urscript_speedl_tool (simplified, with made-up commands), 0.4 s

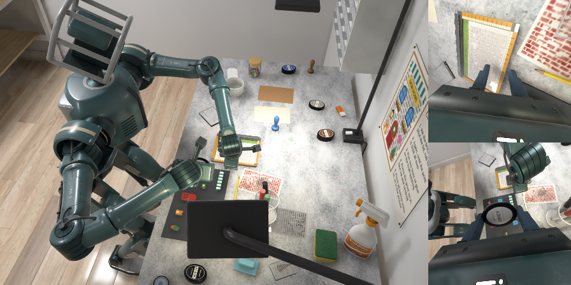R -60 872 708, 12 71 70, 98 1 -18, 69. L 57 1058 895, 8 88 46, -16 47 -87, 42. Base. Camera 1086, -1 73 68, 100 2 0

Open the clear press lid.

right: speedl(in_tool([0.000, 0.000, 0.000, 0.00, 0.00, 0.00]), a=5)
right: rq_move(111)
left: speedl(in_tool([-0.001, -0.016, 0.007, 0.00, 0.00, 0.00]), a=5)
left: rq_move(158)
set_base([0.000, 0.000, 0.000])
